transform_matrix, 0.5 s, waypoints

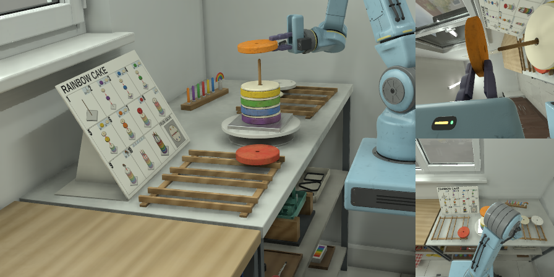R 426 -99 257, 69 72 -2, -2 -1 -100, 17. Base. Camera -19 1576 570, 35 -88 -31, -94 -35 -5
matrix: 0.724 -0.017 0.689 0.426 -0.689 -0.011 0.724 -0.099 -0.005 -1.000 -0.020 0.257; gripper: 0.017
base: 0.000 0.000 0.000

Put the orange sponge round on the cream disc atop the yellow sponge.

matrix: 0.751 -0.030 0.659 0.424 -0.660 -0.015 0.751 -0.100 -0.013 -0.999 -0.031 0.252; gripper: 0.016
